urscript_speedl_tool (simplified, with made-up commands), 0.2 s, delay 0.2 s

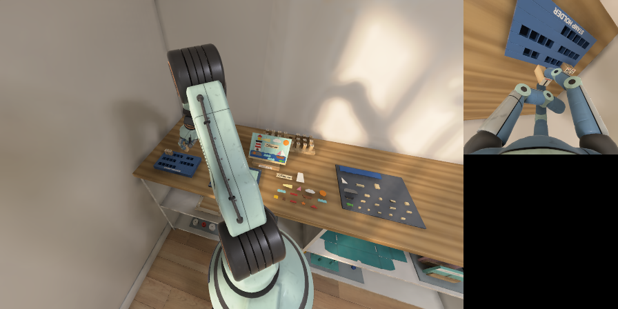R -232 605 651, -31 94 13, -89 -33 32, 26, tips 0 28 102, 15 7 151, -15 10 151. Base. Head -73 46. Camera 728, 0 72 70, 100 0 0

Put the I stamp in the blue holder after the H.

speedl(in_tool([-0.009, 0.118, 0.043, 0.00, 0.10, -0.26]), a=5)
rq_move(235)
set_thumb([0.000, 0.000, 0.000])
set_index([0.000, 0.000, 0.000])
set_middle([0.000, 0.000, 0.000])
set_base([0.000, 0.000, 0.00])
set_head([0.00, 0.00])
